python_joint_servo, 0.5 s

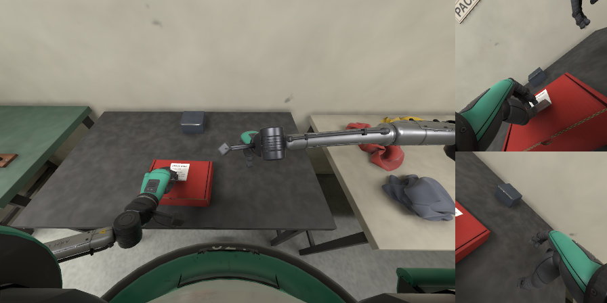R joints 87 44 -107 126 34 -70 89, 414 -61 173, 4 1 -100, 99 15 5, 80, tips 15 -1 124, 23 94 126, 6 94 126, -10 40 66, -21 39 60. L joints -4 72 -53 137 -42 -60 99, 345 200 114, 49 -2 -87, -87 3 -49, 0, tips 15 -40 123, 24 -54 125, 3 -54 124, -10 -43 56, -22 -42 51. Torso joints 355. Base. Head 1 50. Camera 90 1 606, 62 1 -79, 1 -100 0
right.servo_j([1.516, 0.773, -1.868, 2.206, 0.586, -1.224, 1.548])
right.gripper.move(0.080)
right.move_thumb(0.015, -0.001, 0.124)
right.move_index(0.023, 0.094, 0.126)
right.move_middle(0.006, 0.094, 0.126)
right.move_ring(-0.010, 0.040, 0.066)
right.move_little(-0.021, 0.039, 0.060)
left.servo_j([-0.066, 1.258, -0.928, 2.395, -0.728, -1.040, 1.726])
left.gripper.move(0.000)
left.move_thumb(0.015, -0.040, 0.123)
left.move_index(0.024, -0.054, 0.125)
left.move_middle(0.003, -0.054, 0.124)
left.move_ring(-0.010, -0.043, 0.056)
left.move_little(-0.022, -0.042, 0.051)
torso.move(0.355)
base.move(0.000, 0.000, 0.000)
head.move(0.010, 0.873)

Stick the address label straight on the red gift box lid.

right.servo_j([1.516, 0.774, -1.868, 2.209, 0.585, -1.225, 1.549])
right.move_thumb(0.015, 0.000, 0.124)
right.move_index(0.024, 0.094, 0.126)
right.move_little(-0.021, 0.039, 0.059)
left.servo_j([0.123, 1.248, -0.863, 2.410, -0.043, -1.058, 1.360])
left.gripper.move(0.046)
left.move_thumb(0.016, -0.010, 0.123)
left.move_index(0.024, -0.072, 0.125)
left.move_middle(0.006, -0.072, 0.125)
left.move_ring(-0.010, -0.041, 0.064)
left.move_little(-0.021, -0.039, 0.058)
head.move(0.012, 0.873)
